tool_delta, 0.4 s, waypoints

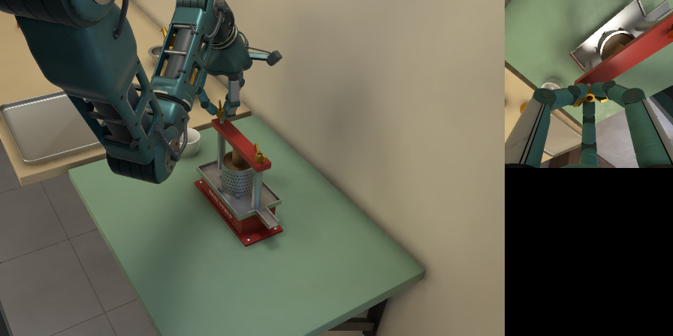R -25 585 924, 0 100 0, -58 0 -82, 12, tips 0 -11 151, 11 6 152, -17 10 152. Base. Camera 792, 3 62 78, 100 -5 0

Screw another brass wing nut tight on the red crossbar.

R501498502500500500488t500505497i493498497m512495494 B500500500
